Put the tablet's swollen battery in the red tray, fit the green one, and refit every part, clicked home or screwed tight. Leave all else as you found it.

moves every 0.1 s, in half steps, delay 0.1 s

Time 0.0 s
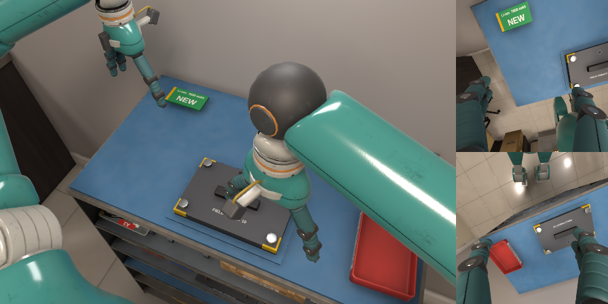C552 R511618311500600501430499571126t500425646i512574647m488574647e558573254 L450622390499600500570500429126t500575645i512426647m488426647e383591370

hold
L504500499500502500500
L518500498503510501500
L542500493505526503500
L567504487505540503500e552486517
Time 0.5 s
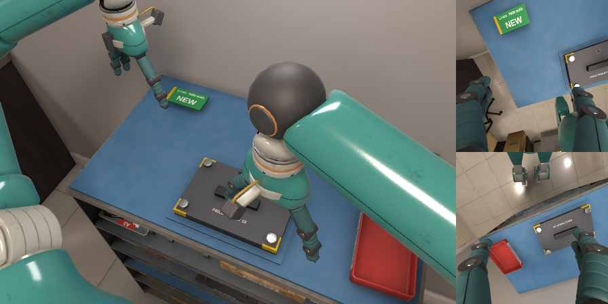C552 R511618311500600501430500571126t500425646i512574647m488574647e558573254 L452622389499600501566502425126t500575645i512426647m488426647e384590371

L587512478503552503500e571490523
L600524470501560502500e580496525
L601530461497560499500e579504523
L589534456495556497500e571512519
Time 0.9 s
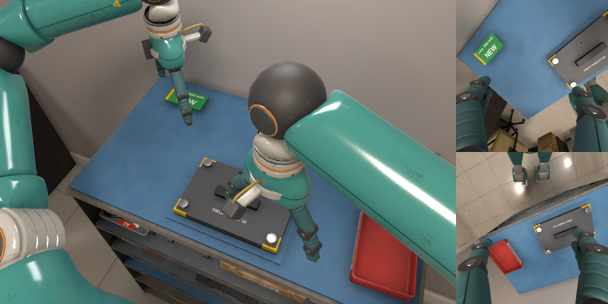C552 R512618311500600501430500571126t500425646i512574647m488574647e558573254 L469625385498600503536504407126t500575645i512426647m488426647e399588375

L566530464495544497500e555514514
L541520476497526497500e537512509
L517508488497510499500
hold
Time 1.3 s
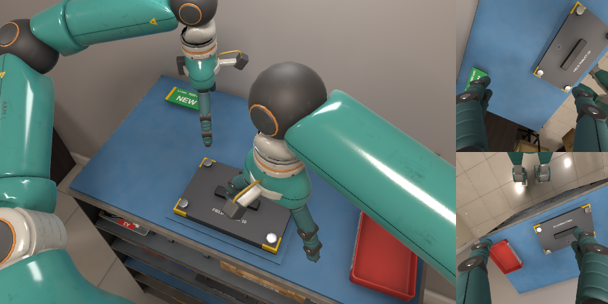C552 R512618311500600501430499571126t500425646i512574647m488574647e558573254 L485631377500600500502500400126t500575645i512426647m488426647e412590378

hold
hold
hold
B502499507
B505498521
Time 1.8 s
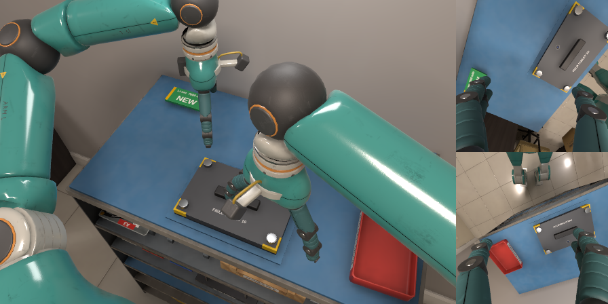C552 R511618311500600501429499571126t500425646i512574647m488574647e558573254 L485631377500600500503500400126t500575645i512426647m488426647e412590379

B509496538
B513495552
B516494561
L501500502500502500500 B516494565
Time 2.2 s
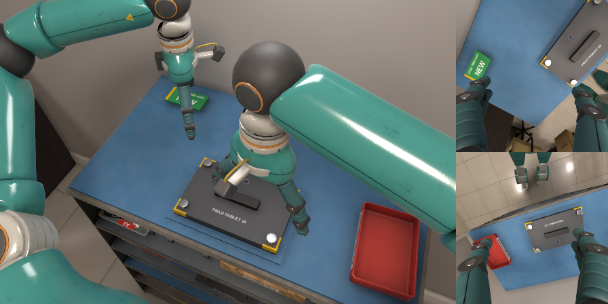C552 R507618321500600501421499561126t500425646i512574647m488574647e560573268 L472631383500600500516500401126t500575645i512426647m488426647e402590376

B516494563
B514494558
B511495547
B508497532
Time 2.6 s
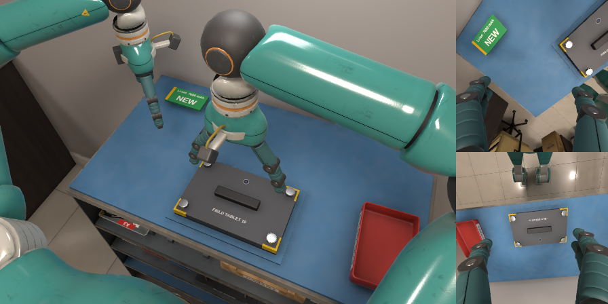C552 R499618335500600501411500545126t500425646i512574647m488574647e560573293 L453631389500600500533500406126t500575645i512426647m488426647e384591369

L499500498 B504499516
hold
hold
hold
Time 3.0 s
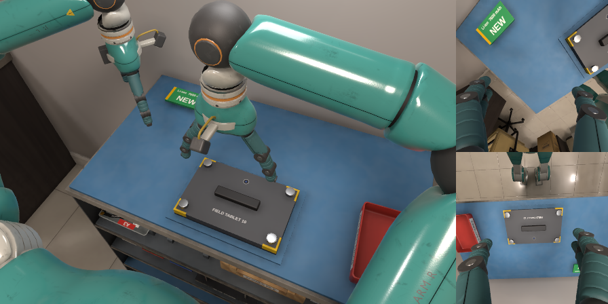C552 R496618338500600501409500542126t500425646i512574647m488574647e559573301 L448631390500600500537500407126t500575645i512426647m488426647e379591366

hold
hold
hold
R505510496500512500500t500501500i500499500m500499500 L509506495500508500500t500498500i500502500m500502500
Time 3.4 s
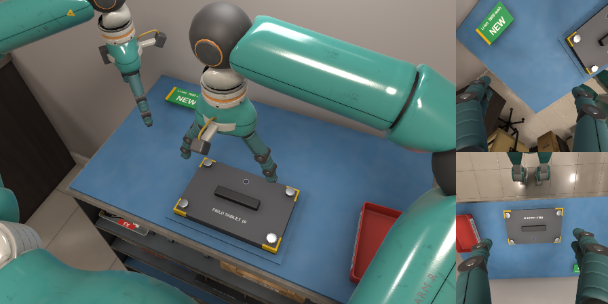C552 R496618338500600501409499542126t500425646i512574647m488574647e559573301 L448631390500600500537500407126t500575645i512426647m488426647e379591366

R510520492498526501500t500510500i500490500m500490500 L518514490500516500500t500490500i500510500m500510500
R512524492497536499500t500512500i500488500m500488500 L522516489500524500500t500488500i500512500m500512500
R510524492499542498500t500511500i500489500m500489500 L520516489500530500500t500489500i500511500m500511500
R510524492500546500500t500508499i500490499m500490499 L520516489500532500500t500492500i500511500m500511500
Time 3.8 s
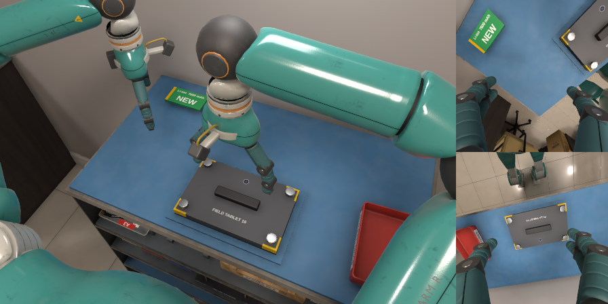C552 R498622337500600500420500560111t500435646i512563647m488563647e561574300 L452634388500600500523500403111t500565646i512437647m488437647e381591367

R512524492500548500500t500506500i500489500m500489500e512494484 L520516489500530500500t500494500i500511500m500511500
R512524492500548500500t500506500i500489500m500489500e509492482 L522516489500530500500t500495500i500511500m500511500
R510522492500546500500t500506500i500488500m500488500e510494484 L520516489502532499500t500494500i500511500m500511500
R510524491500546500500t500507500i500489500m500489500 L520516489502532499500t500493500i500511500m500511500
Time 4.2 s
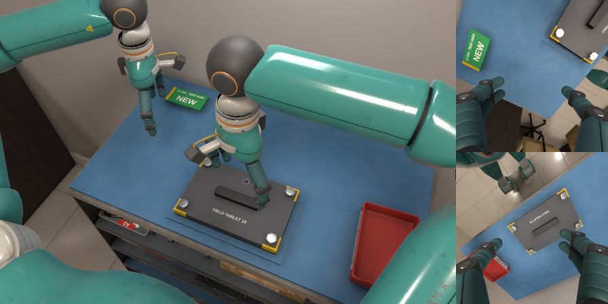C552 R500628335500600500447500585091t500443646i512551647m488551647e564573297 L456638386500600500499500400091t500557646i512449647m488449647e384593369

R510522491500546500500t500508500i500489500m500489500 L520514489500530500500t500492500i500511500m500511500
R512522492500546500500t500508500i500488500m500488500 L522516489498530501500t500492500i500511500m500511500
R512524492500546500500t500509500i500488500m500488500e514514498 L520516489500530500500t500491500i500512500m500512500
R510524492502546499500t500509500i500495500m500495500e515516499 L520516489500530500500t500491500i500505500m500505500
